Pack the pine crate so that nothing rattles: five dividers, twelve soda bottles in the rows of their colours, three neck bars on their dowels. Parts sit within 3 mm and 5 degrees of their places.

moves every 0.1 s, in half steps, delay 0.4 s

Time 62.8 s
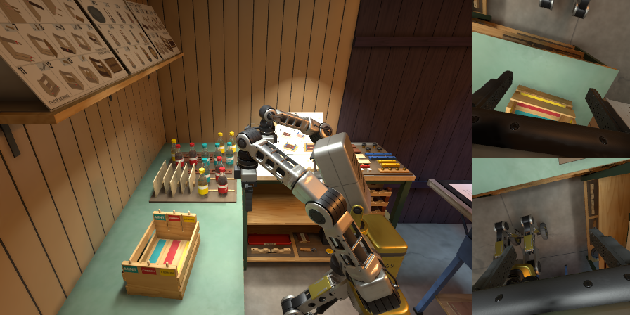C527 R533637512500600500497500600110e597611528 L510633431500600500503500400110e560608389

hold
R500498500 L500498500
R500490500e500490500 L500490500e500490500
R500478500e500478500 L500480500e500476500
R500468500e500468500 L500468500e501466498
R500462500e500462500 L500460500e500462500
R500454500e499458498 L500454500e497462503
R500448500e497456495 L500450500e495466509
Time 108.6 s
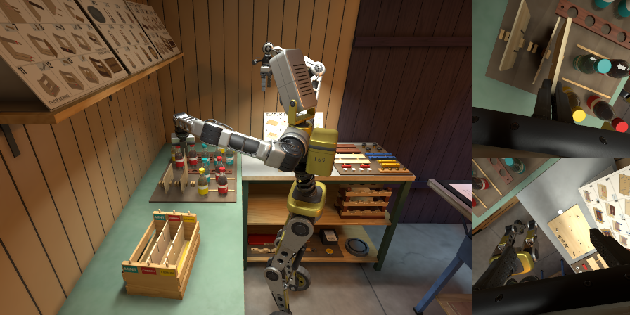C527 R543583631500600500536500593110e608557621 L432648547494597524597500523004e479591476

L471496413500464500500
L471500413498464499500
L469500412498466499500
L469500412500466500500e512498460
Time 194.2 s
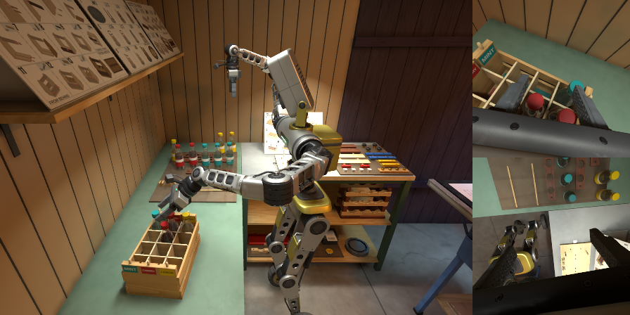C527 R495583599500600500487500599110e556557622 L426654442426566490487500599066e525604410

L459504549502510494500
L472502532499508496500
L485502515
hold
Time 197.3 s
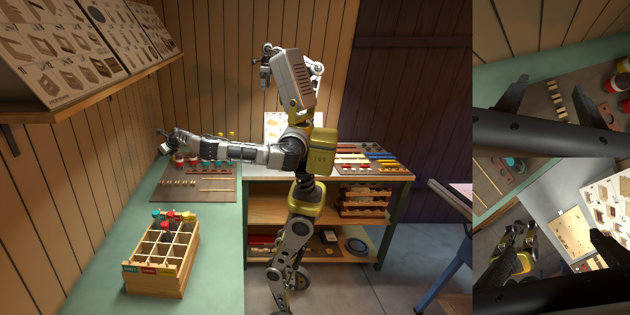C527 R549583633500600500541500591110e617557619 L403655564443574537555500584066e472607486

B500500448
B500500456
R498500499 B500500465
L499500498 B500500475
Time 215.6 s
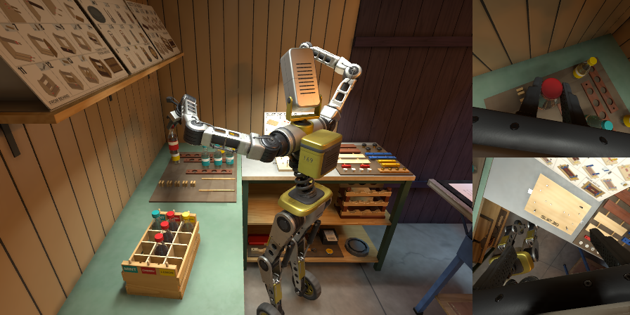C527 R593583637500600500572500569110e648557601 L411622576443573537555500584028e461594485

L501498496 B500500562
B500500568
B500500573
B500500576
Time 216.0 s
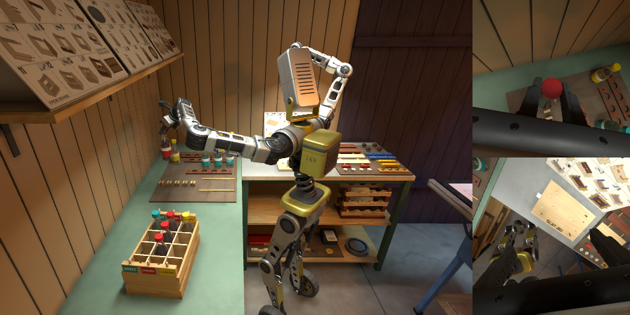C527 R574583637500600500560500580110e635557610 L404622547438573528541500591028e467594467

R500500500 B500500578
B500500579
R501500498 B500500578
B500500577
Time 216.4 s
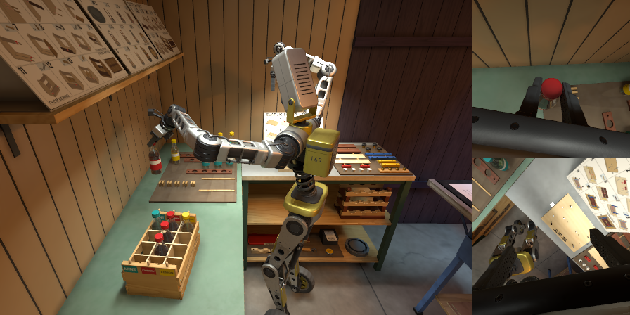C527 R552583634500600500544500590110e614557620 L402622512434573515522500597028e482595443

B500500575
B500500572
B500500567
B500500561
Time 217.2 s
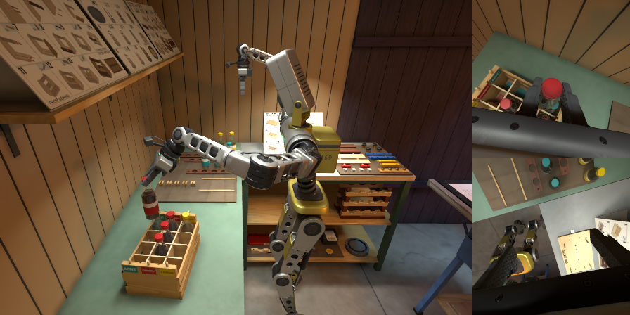C527 R505583609500600500499500600110e567557624 L425622433434573484477500597028e526595408

R501500502 L499498504 B500500522
B500500513
R501500502 L499496504
hold
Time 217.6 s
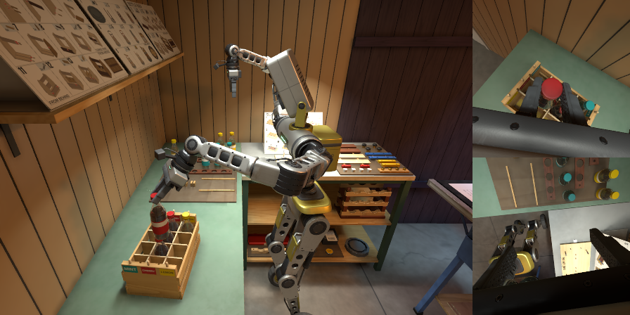C527 R493583597500600500485500599110e554557622 L438622413437573475463500593028e541595402

hold
L502498499
hold
hold
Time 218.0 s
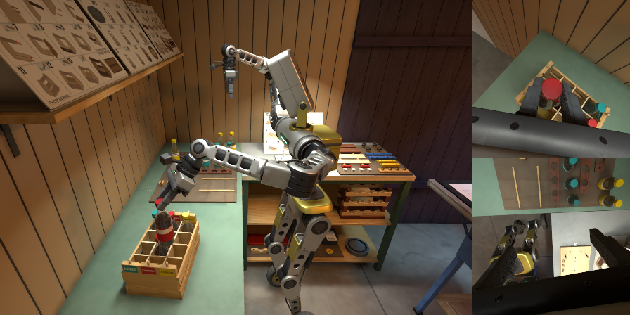C527 R491583595500600500482500598110e552557621 L441622409438573473460500592028e543594401

hold
L478500490
L457508477
L451526476
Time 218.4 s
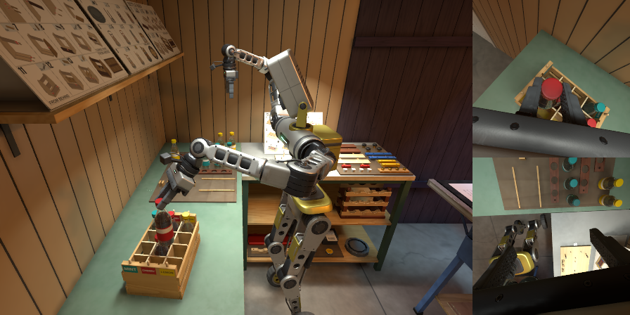C527 R491583595500600500482500598110e552557621 L441622408438573473460500592028e543594401

L456542479499500502500
L474560488
L493572496
L502566501
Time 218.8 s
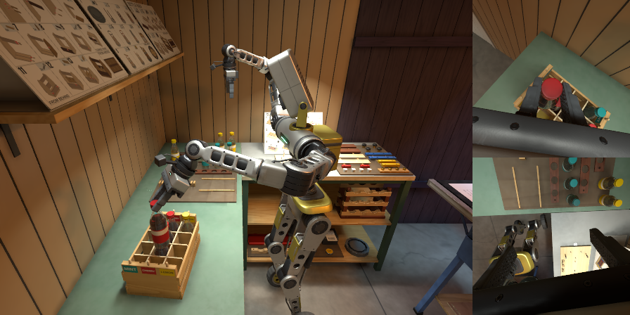C527 R491583595500600500482500598110e552557621 L435624405438573473460500592028e538596404

L502552501
L499552502
L502564501
L502574501e496522499
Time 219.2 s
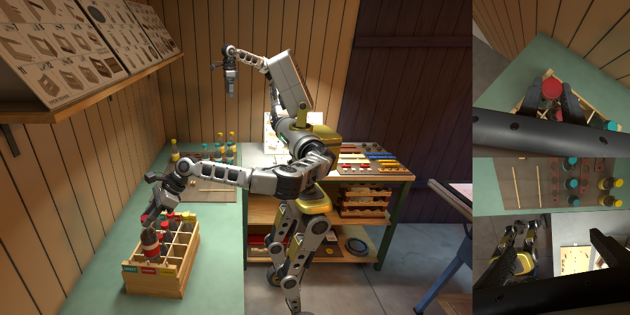C527 R491583595500600500482500598110e552557621 L430640403437573473460500592028e536602404

L502578501e496522501
L501564502
L502546501
L500528500
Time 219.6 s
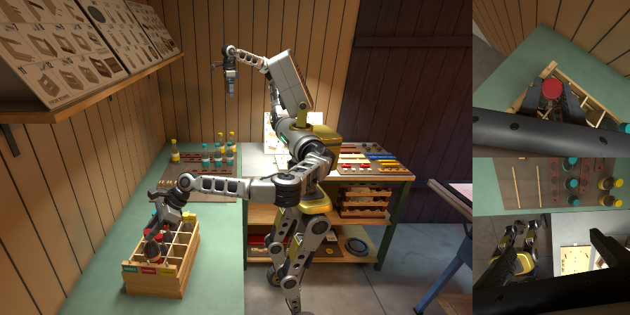C527 R491583595500600500482500598110e552557621 L430652403437573473460500592028e536607403

L502516501
L501504502
hold
hold
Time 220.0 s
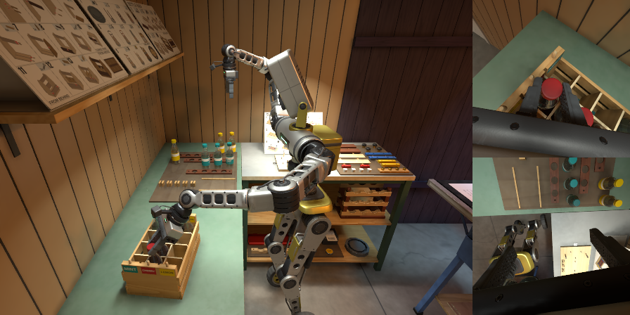C527 R491583595500600500482500598110e552557621 L431665403437573473460500592028e534611404

L500502500500500500510
L500502500500500500509
hold
hold
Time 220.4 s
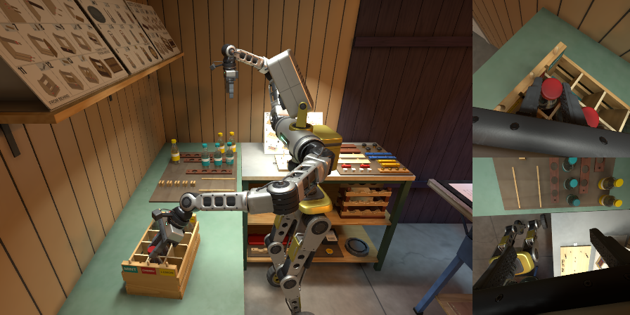C527 R491583595500600500482500598110e552557621 L431667403437573473460500592028e534612404

L500496500
L500474500
L501452502
L500440523501504498500
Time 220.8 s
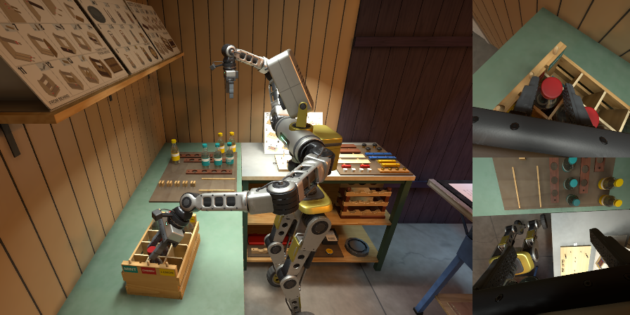C527 R491583595500600500482500598110e552557621 L430667403437573473460500592037e534612404

L497442547501510496529
L494464573502514494500
L494490594502518494500e476484520
L494502602500520494500
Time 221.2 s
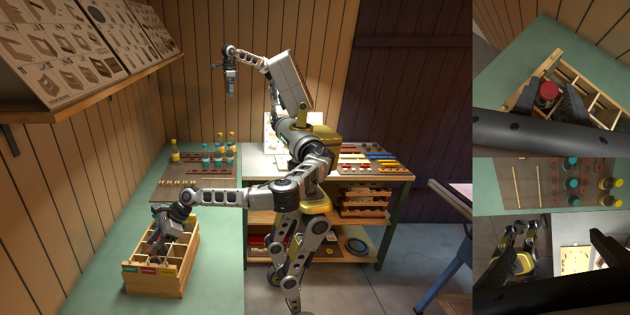C527 R491583595500600500482500598110e552557621 L431658405437573474462500592037e535608404

L495504605500522492500
L495504605502522492500
L493504604502522494500
L493506604502520494500
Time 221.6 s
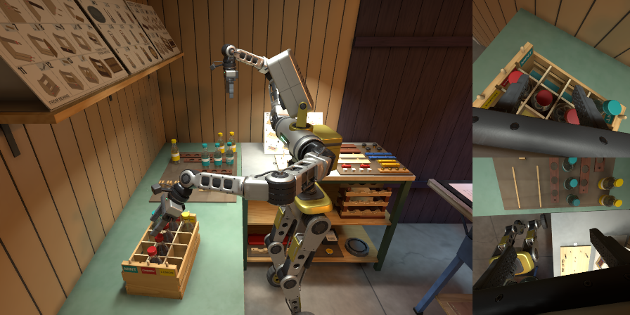C527 R491583595500600500482500598110e552557621 L429653424437576482474501597066e531605408

L494504602502520492500e465492542
L495502598502520492500
L497502591502520494500
L499504570501516496500
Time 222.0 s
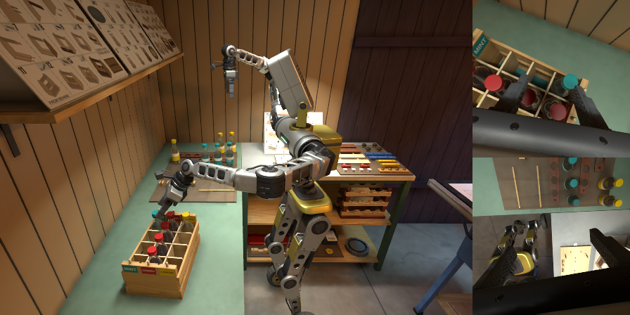C527 R491583595500600500482500598110e552557621 L428654448439579493490501600066e523605415

L498502549501510498500
L499500527
hold
hold
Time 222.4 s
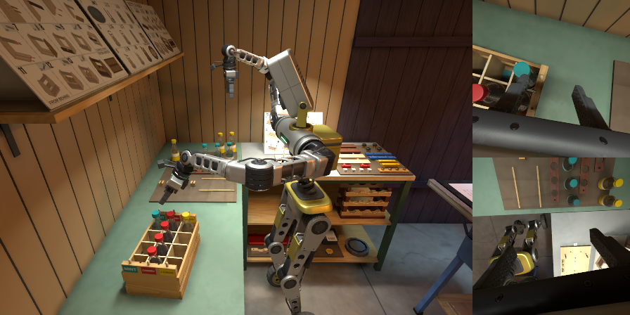C527 R491583595500600500482500598110e552557621 L427655467443582502504500600066e517604424

hold
B500500498
B500500491
B500500481
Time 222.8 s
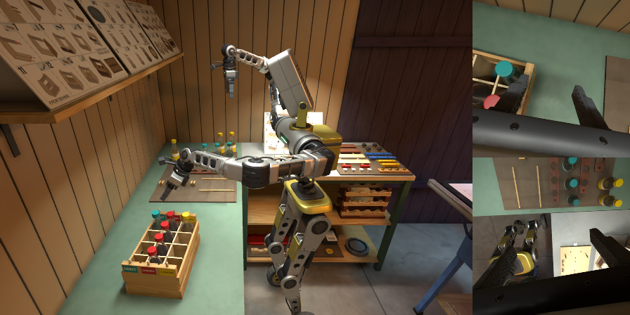C527 R491583595500600500482500598110e552557621 L427655470443582503506500600066e516604425

B500500471
R501500502 L499500502 B500500462
L499500502 B500500453
L499500502 B500500446
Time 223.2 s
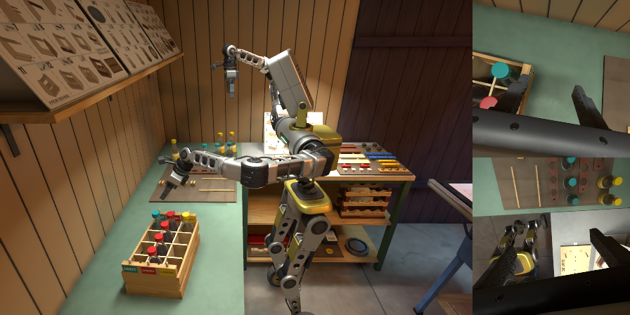C527 R493583597500600500485500599110e555557622 L425655475443582505509500600066e513604427

L499500502 B500500439
L501500502500502500500 B500500433
R502500501 L501500502 B500500429
B500500425
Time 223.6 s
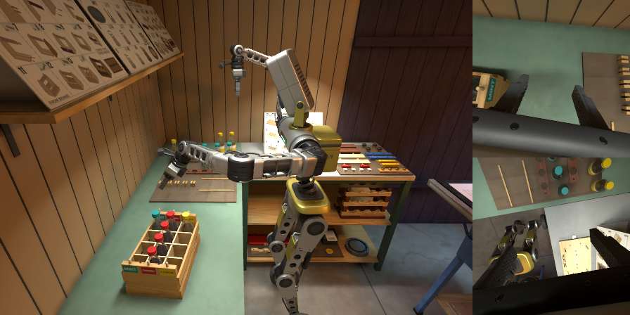C527 R505583609500600500499500600110e569557625 L420655497445582513523500597066e500604438

B500500423
B500500422
B500500422
B500500423
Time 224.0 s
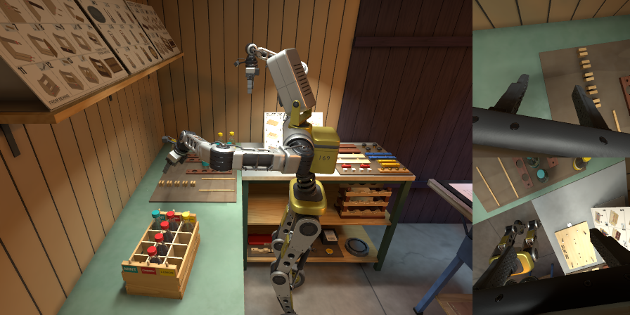C527 R529583625500600500524500597110e592557625 L420655538450582527547500588066e484604458

B500500426
B500500430
R500500500 B500500435
B500500442
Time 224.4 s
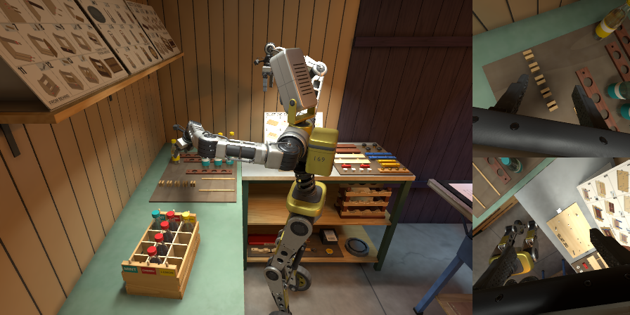C527 R553583634500600500544500590110e617557619 L427655572457582537565500576066e472604483

B500500449
B500500457
R498500499 L499500498 B500500465
B500500474
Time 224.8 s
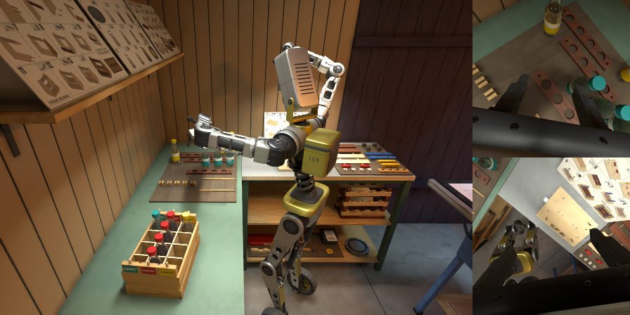C527 R578583637500600500563500578110e636557610 L442655605466582545580500560066e467604506

B500500484
R498500499 L497500497500498500500
hold
L498500499
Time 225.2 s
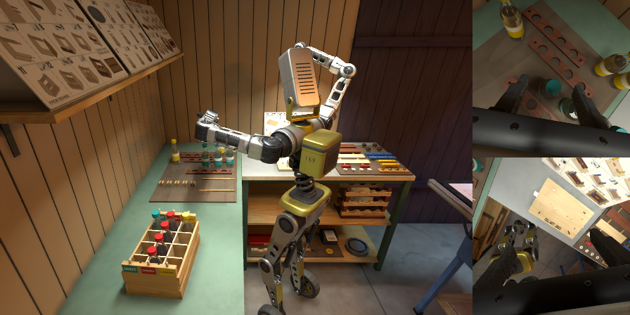C527 R589583637500600500570500572110e646557603 L451655617470582548585500552066e465604519

hold
hold
hold
hold
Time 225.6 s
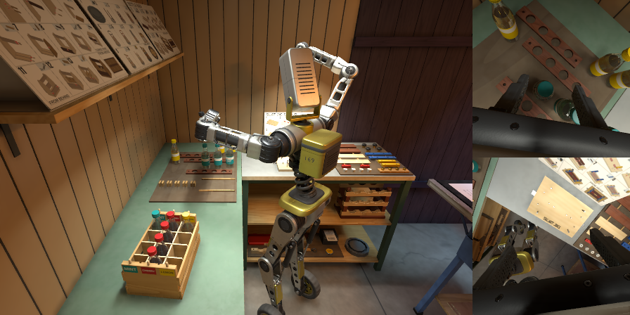C527 R590583637500600500570500571110e647557603 L451655618470582548585500552066e465604519

L496518499500502500482
L492536498
L492546498
L498548499
L500540500
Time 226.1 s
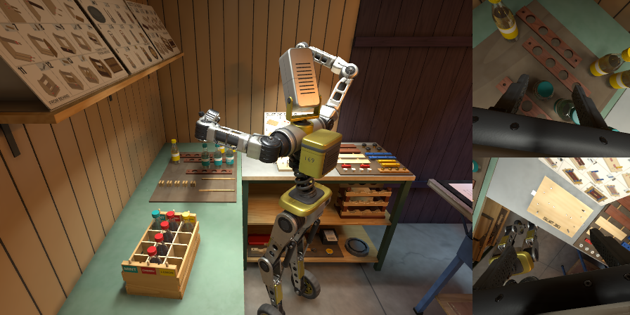C527 R590583637500600500570500571110e647557603 L451658618471582549586500552050e465605520

L500526500500502500500
L501514498
hold
L500500500
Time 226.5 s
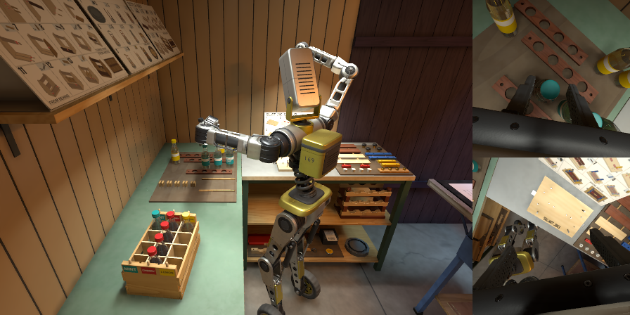C527 R590583637500600500570500571110e647557603 L450666618471582549586500552048e465610520

hold
L500500500500500500460
L500500500500500500460
L500500500500500500460
L500500500500500500490
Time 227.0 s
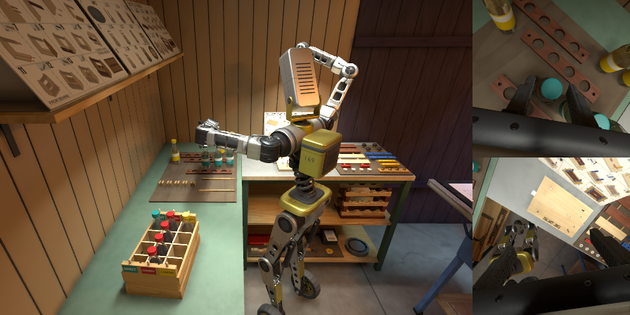C527 R590583637500600500570500571110e647557603 L450668618471582549586500551048e465611520

L500496500500500500490
L500476500500500500490
L500450500
L498424499
L495408496502498501500
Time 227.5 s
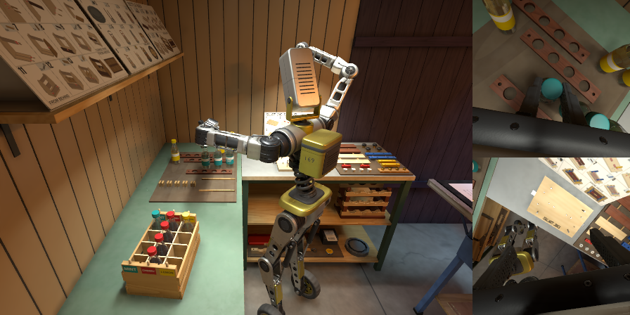C527 R590583637500600500570500571110e647557603 L450668618471582549586500551028e465611520

L487402488502496501500
L476404481500494500500
L465410471500492500500
L455418462502488501500e499460475
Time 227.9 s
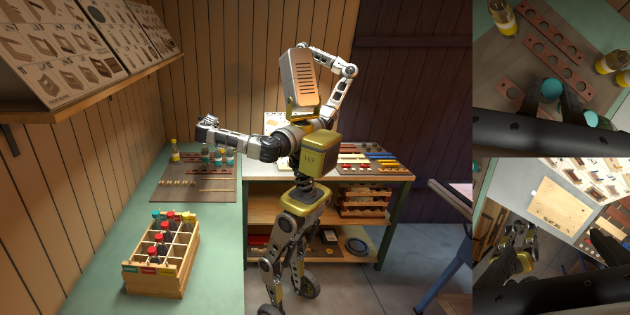C527 R590583637500600500570500571110e647557603 L450656617471583548586500551028e465604518

L443430453502486501500
L434442446499484502500
L429456442499484502500
L426468439502482501500
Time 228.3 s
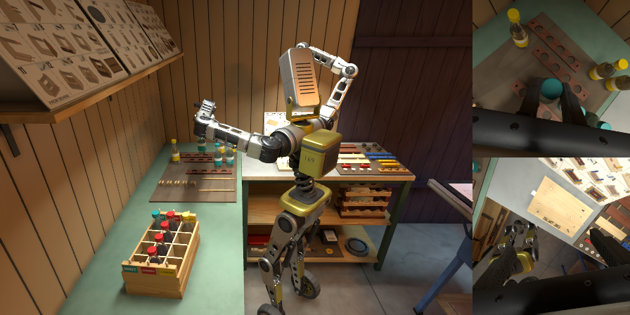C527 R590583637500600500570500571110e647557603 L443636612469583547583500556028e465596514

L422478436500480500500
L422484436500480500500
L423490434500482500500
L423496434500482500500
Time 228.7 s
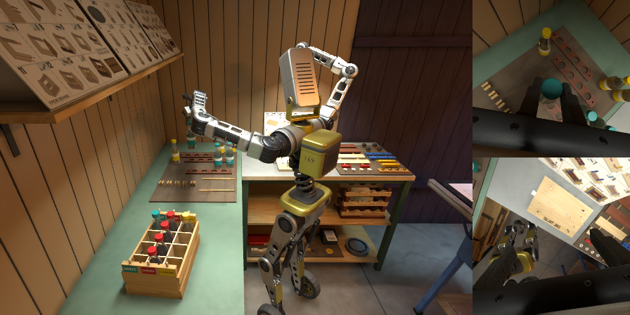C527 R590583637500600500570500571110e647557603 L429625600463583542576500565028e464593506

L426498437500482500500
L431500443500482500500
L445498453501486502500
L464498467501492502500
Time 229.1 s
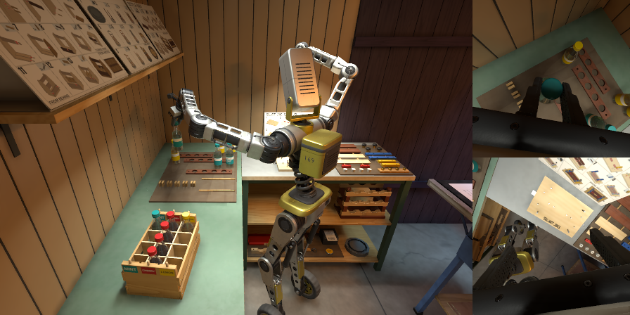C527 R590583637500600500570500571110e647557603 L411622585457583537565500576028e462593500

L484498485500496500500
L497498497
hold
hold
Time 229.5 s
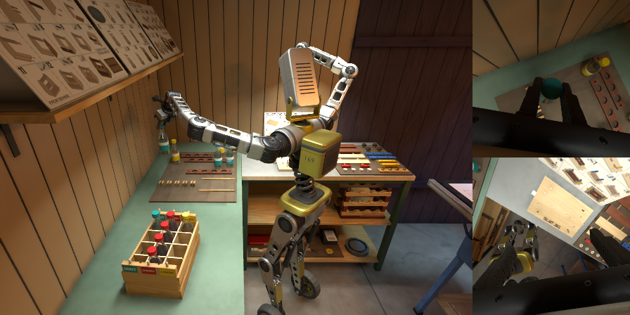C527 R590583637500600500570500571110e647557603 L397622574453582532556500583028e462594498

hold
hold
hold
L502496499
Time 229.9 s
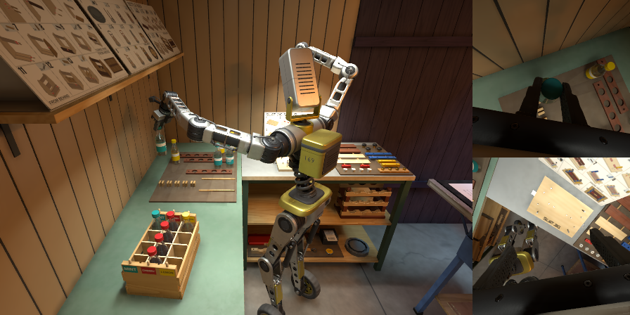C527 R590583637500600500570500571110e647557603 L396622573453583531555500583028e462594498

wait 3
B500500503
B500500510
B500500520
L499498498 B500500531
R498500499 B500500542
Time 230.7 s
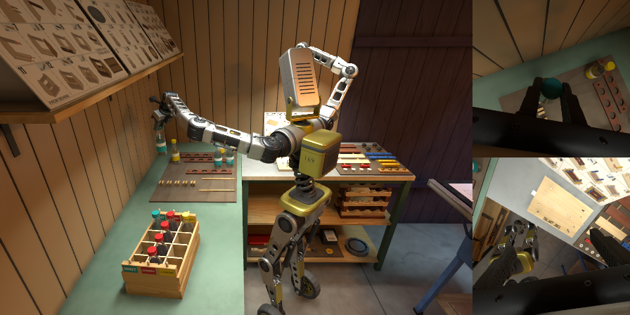C527 R590583637500600500570500571110e646557603 L396622572453583531555500583028e462594497

B500500551
L501498496 B500500558
B500500564
B500500570
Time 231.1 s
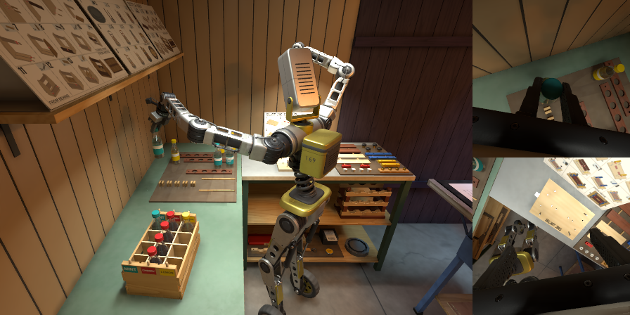C527 R581583637500600500565500576110e638557608 L393622559451583527549500587028e464594487

B500500574
R500500500 B500500576
L501498498500498500500 B500500577
R501500498 B500500576
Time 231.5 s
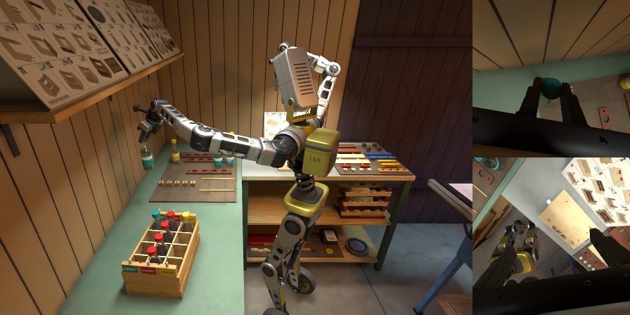C527 R559583635500600500549500587110e620557618 L389622522447583518532500595028e473594464

B500500574
L501496502 B500500570
B500500565
R501500502 B500500558
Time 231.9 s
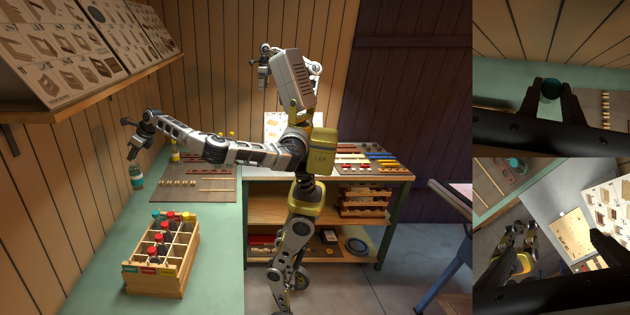C527 R533583627500600500527500596110e596557624 L394622476444583504507500600028e490594440

B500500551
B500500542
L499498502 B500500532
R501500502 L499498504 B500500521
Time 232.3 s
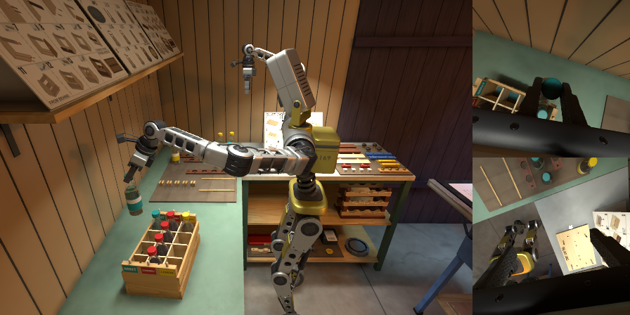C527 R511583614500600500506500600110e574557625 L407622438444583492486500599028e508594423

B500500510
R503500503 L501496504
hold
L499496502499502502500
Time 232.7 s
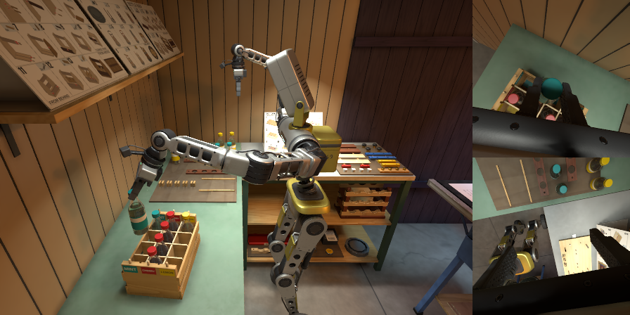C527 R501583605500600500495500600110e564557624 L418622418446583486474500597028e518594416

L500498500
L502500499500500500500
L502498501
hold
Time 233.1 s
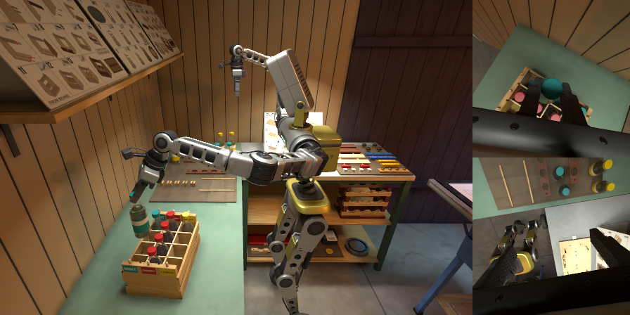C527 R500583605500600500494500600110e564557624 L419622417446583485474500596028e519594416

hold
hold
L493518510
L486542521
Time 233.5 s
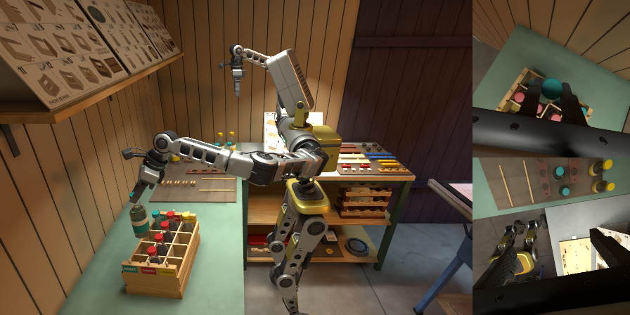C527 R500583605500600500494500600110e564557624 L419622417446583486474500597028e519594416

L489566516
L496574505
L502568499
L502556501
L501556502
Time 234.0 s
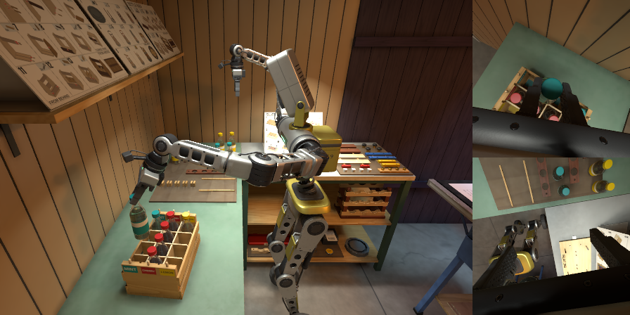C527 R500583605500600500494500600110e564557624 L417629420445582486474500597028e517598416

L502562501
L501574498
L500580500
L502568501
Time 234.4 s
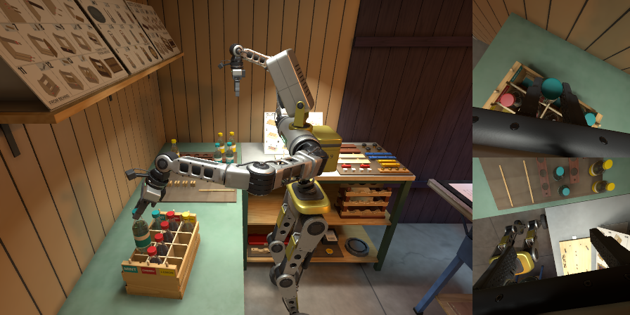C527 R500583605500600500494500600110e564557624 L417644420445582486474500597028e518604414

L502548501
L502528501
L502514501
L500504500
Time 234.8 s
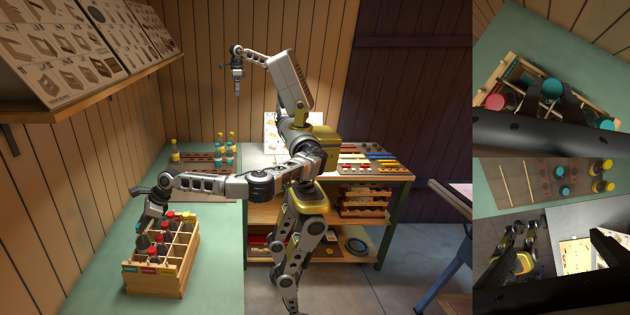C527 R500583605500600500494500600110e564557624 L417661420445583486474500597028e518611414

hold
hold
L500500500499500502510
L500500500499500502509
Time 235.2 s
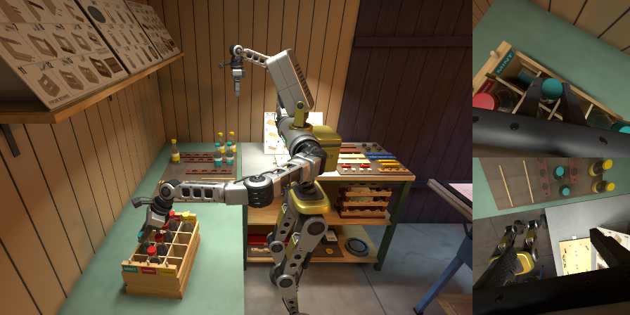C527 R500583605500600500494500600110e564557624 L417667420445583486474500597028e517613414

L502498501
L502476501
L501450504
L504440524500504500500
